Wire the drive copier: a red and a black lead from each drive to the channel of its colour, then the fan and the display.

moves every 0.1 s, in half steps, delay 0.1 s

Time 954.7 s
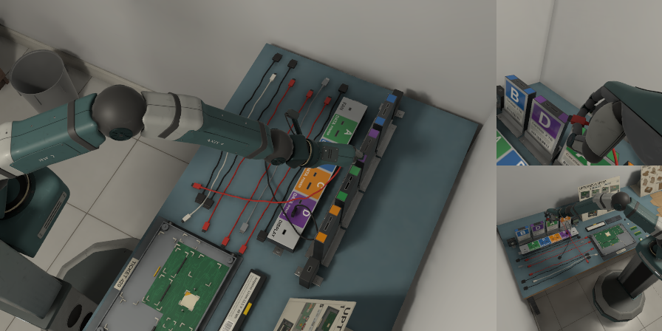C563 R535809408527592530595479479002t517534606i518558608m507545563e425713385

R479492497470476498500
R479490497472476496500
R481490496473478498500
R480490494473478498500
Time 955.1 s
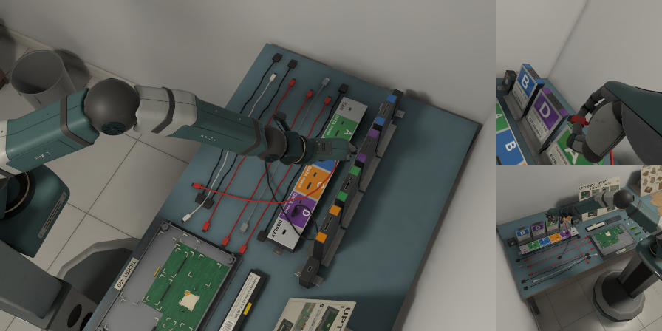C563 R531807406525596514597475500002t517534606i518558608m507545563e423708385

R480496494472476496500
R480498494472476496500
R481506493471476499500
R481510493471476499500
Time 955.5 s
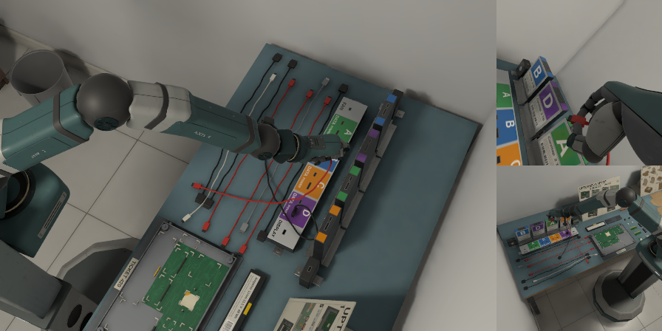C563 R526807404526597498594475522002t517534606i518558608m507545563e421705385

R484516493472476496500
R484522493473478495500
R483530492472478496500
R483534492472476496500
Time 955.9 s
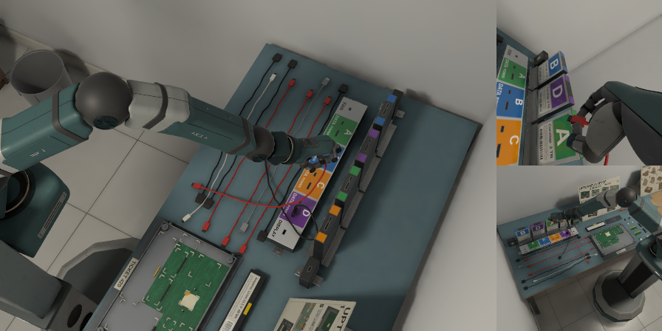C563 R523812402530594482588480543002t517534606i518558608m507545563e421705386

R483536492472476496500
R483538492472476496500
R484538493472476496500
R484538493473478498500
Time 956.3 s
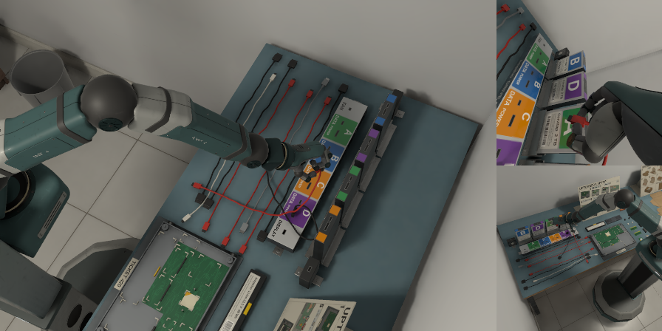C563 R520819400537587469578488561002t517534606i518558608m507545563e423708386

R483538492473478498500
R483536492472476496500
R483534492472476496500
R483534492472476496500
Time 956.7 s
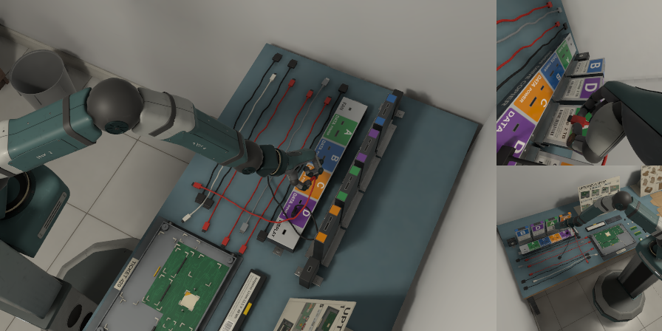C563 R517827397545579459566501575002t517534606i518558608m507545563e424712387

R483534492472476496500
R481534493473476495500
R481536493473476495500
R484538493475478497500
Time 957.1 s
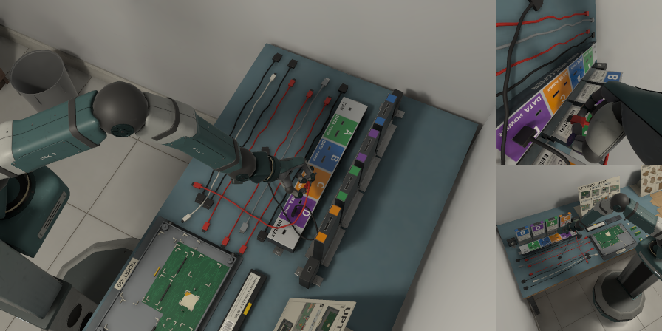C563 R513834396556568453552516584002t517534606i518558608m507545563e426716388

R488544496482484497500
R493542497490492499500
R497526499
R500508500
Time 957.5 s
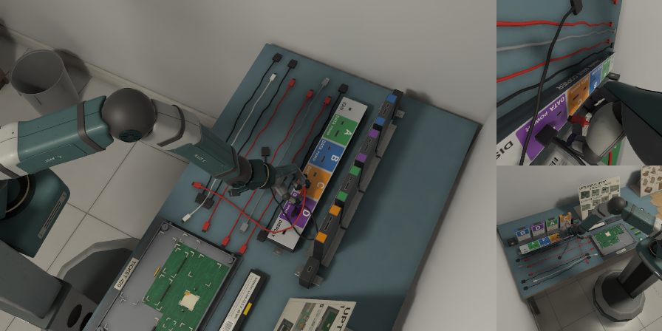C563 R512842395560563451546523586002t517534606i518558608m507545563e428722388

hold
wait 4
R501498502
hold
hold
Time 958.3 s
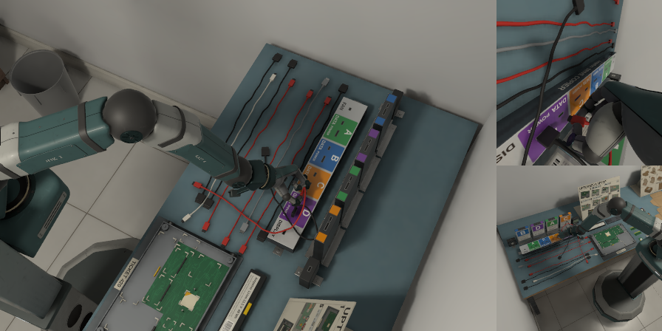C563 R512842395560563451546523586002t517534606i518558608m507545563e428722388

hold
R497504499501500497500t501506498i501494497
R496508498502502496500
R496510498503504498500
R498510497503504498500
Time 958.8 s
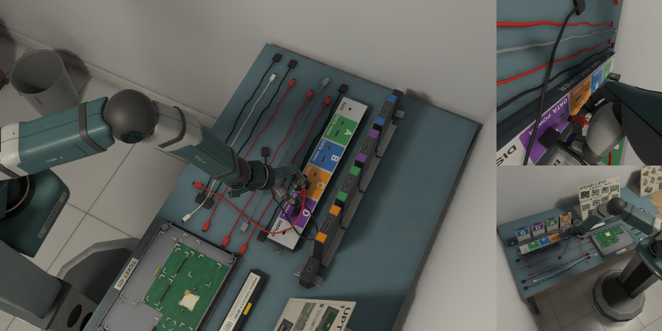C563 R512843395561563451547521586002t518534606i518558608m507545563e428723388

R498510497503502498500
R499510498
hold
hold
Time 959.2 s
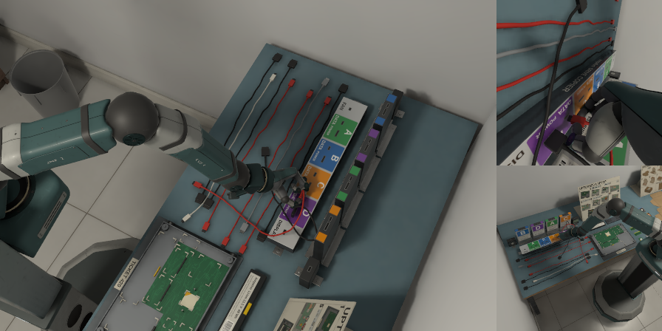C563 R511845394560563452548519585002t518534606i518558608m507545563e429725388

hold
R499500503497498502500t500507497i501493496
R501500502493494504500
R502500503492494505500t501507497
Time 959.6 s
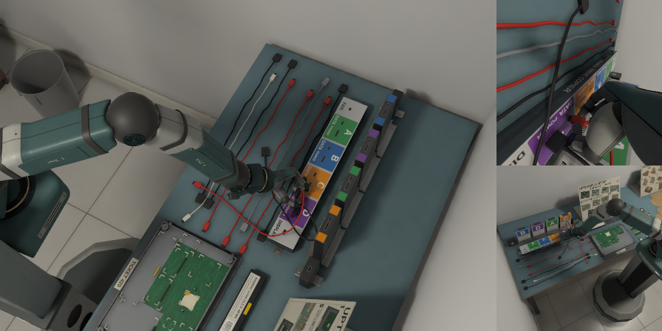C563 R511845395561563451546522586002t517535606i518558608m507545563e428724388

R501500502493494507500
R501500502
R501500502498498501500
hold
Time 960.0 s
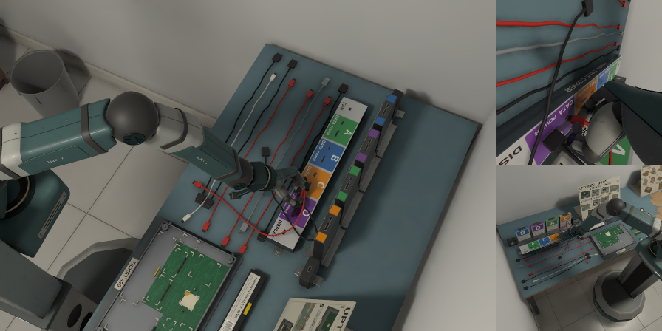C563 R512845395560563451543526586002t518534606i518558608m507545563e428724388

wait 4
R500502500
R500504500
R499504498
R497504499
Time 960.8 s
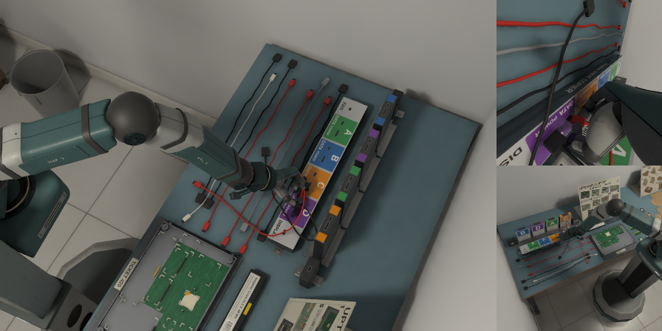C563 R512845395560563451543527586002t518534606i518558608m507545563e428725388

R497506499
hold
Rt501509496i502491496
Rt501511495i502490495
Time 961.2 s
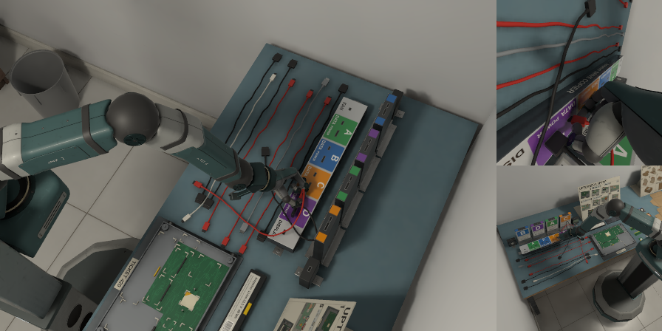C563 R511846395560563451543526586002t517535606i518558608m507545563e429725388

Rt501512494i502489494
Rt502515492i503485491
R500504500t503519489i504482488
hold
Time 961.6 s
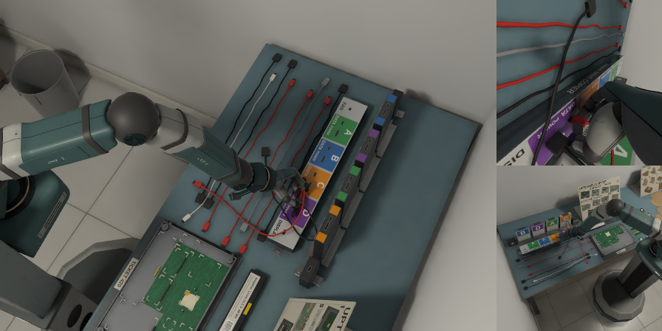C563 R511846395560563451543526586001t517535606i518558608m507545563e429725388

R500506500502502499500
R499508498
R499508498502502499500
R499510498502502499500
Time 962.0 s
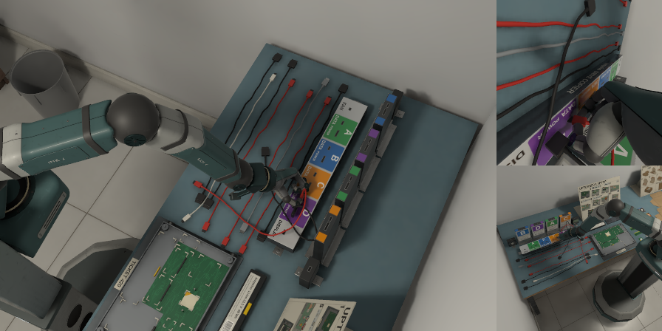C563 R512846395560563451544525586001t516535606i518558608m507545563e429726388

hold
hold
R496510498t504520489i504481488
R496512498
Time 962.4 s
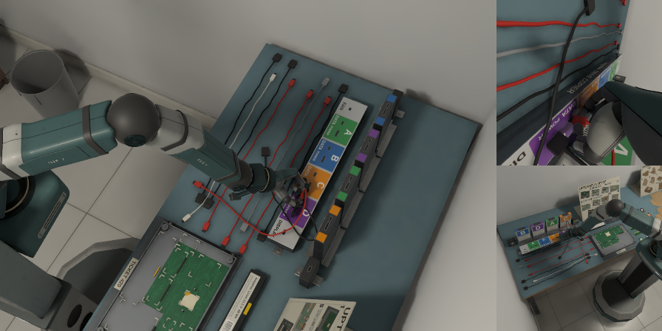C563 R512846395560563451545524586001t516535606i518558608m507545563e429726388

R495514496
R495516496501502502500t505520488i505480487
R495516496
hold
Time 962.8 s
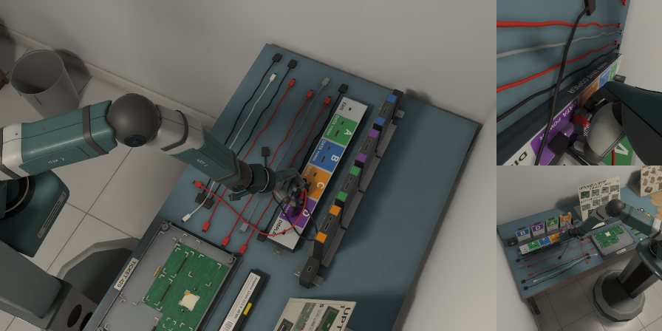C563 R511847395560563451545524586001t515536605i518559608m507545563e429726388

hold
R496512498t505516491i504483489
R496510500t505513494i503486492
R497508502t504510495i502488493
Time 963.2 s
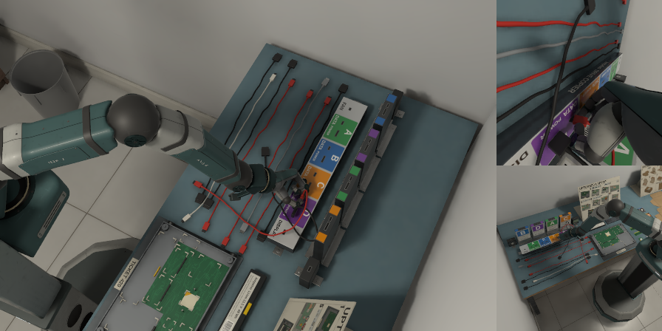C563 R511847394559564451545524586000t515536605i518559608m507545563e429726388

R497506502t504509496i502490495
R498504504t504507496
R498502504501498497500t503506497i502491496
hold
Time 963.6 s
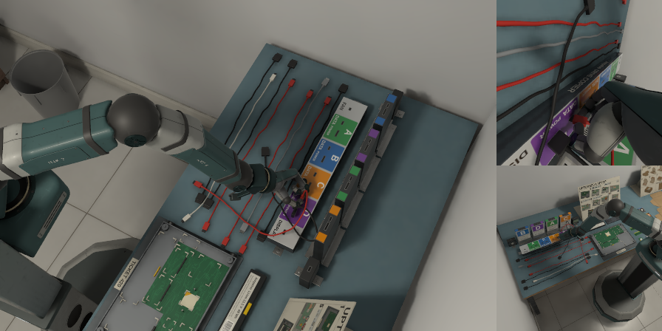C563 R512846394559564451545524586001t516536605i518559608m507545563e429726388

Ri501492496
R498504501500500500500t502505497
Rt502505498
Ri501493497
R498502501t502504498i501494497
R498500501t502504499
R499498503i501495498
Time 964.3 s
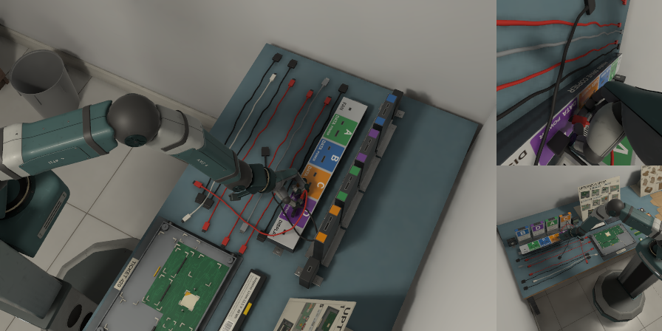C563 R512846394560563451545524586001t516535606i518559608m507545563e429725388

hold
R499496503t502503499i501496498
Rt501502499i500497499m500500502
R501496502m500499503
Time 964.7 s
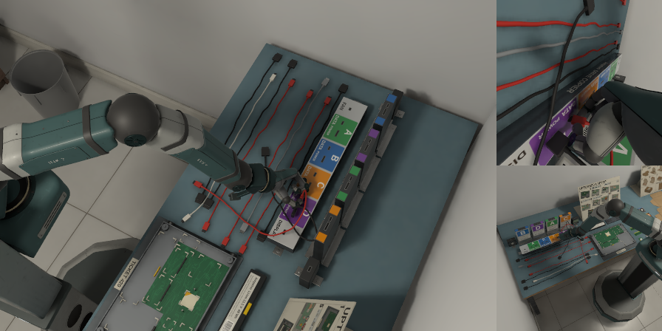C563 R511846395560563451545524586002t517534606i518559608m507545563e429725388

Rm500499504
hold
hold
R504488507502500499500t500504499i501496498m500500501
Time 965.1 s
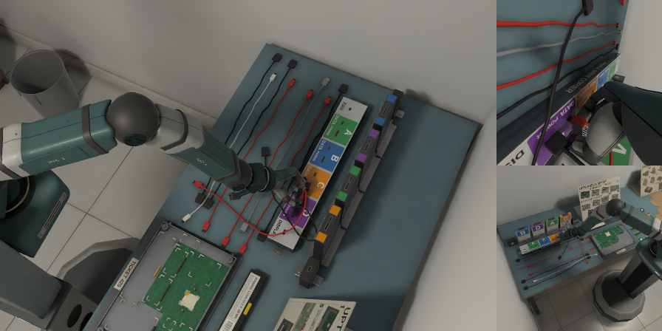C563 R512846395560563451545524586002t517534606i518559609m507544567e429725388

R509476518505500497500t500505498i501495497m500501499
R519480538511500491500m500501498
R529490553515502486500t501505498m500500497
R533498564517500485500m500500497
